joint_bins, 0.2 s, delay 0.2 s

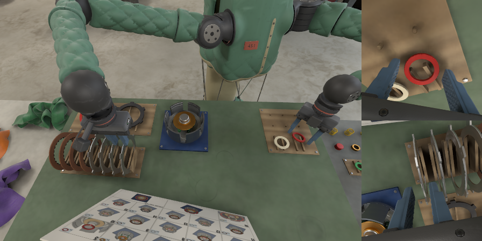R joints 21 109 -13 109 109 -92 32, 545 -675 168, 0 0 -100, -31 -95 0, 22. L joints 96 34 -92 124 -95 75 -146, 612 -42 21, 17 -24 -96, 85 53 1, 63. Torso joints 476. Camera 839 -536 629, -56 10 -82, 24 97 -5

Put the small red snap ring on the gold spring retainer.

128 128 128 128 128 128 128 52 128 128 128 128 128 128 128 87 128
